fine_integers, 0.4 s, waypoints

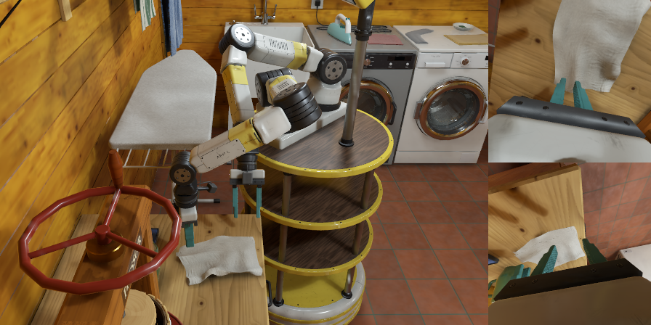R -73 452 88, -36 35 -87, -70 -71 0, 60. L -16 646 64, 0 -1 -100, -83 56 0, 20. Camera -846 1279 986, 59 -61 -53, -72 -70 1
-7306,45172,8780,-26459,10854,7078,6017,-1577,64633,6392,14748,-27677,52,2000

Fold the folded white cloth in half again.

-7306,45161,8782,-26461,10857,7079,6017,-218,65278,3059,15784,-27127,43,680
